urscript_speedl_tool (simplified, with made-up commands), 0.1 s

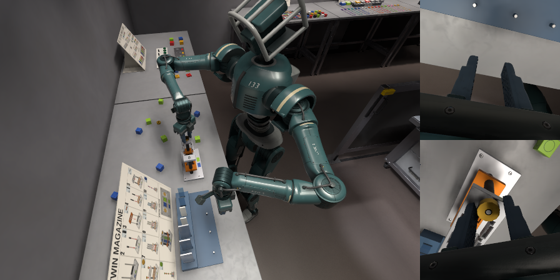R -129 766 709, 0 100 0, 59 0 80, 34. L 34 772 344, 0 100 0, -19 0 98, 32. Base. Camera 919, -1 74 67, 100 1 0

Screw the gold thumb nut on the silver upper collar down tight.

right: speedl(in_tool([-0.008, -0.001, -0.005, 0.00, 0.00, -2.25]), a=5)
right: rq_move(175)
left: speedl(in_tool([0.000, 0.000, 0.000, 0.00, 0.00, 0.00]), a=5)
left: rq_move(180)
set_base([0.000, 0.000, 0.00])
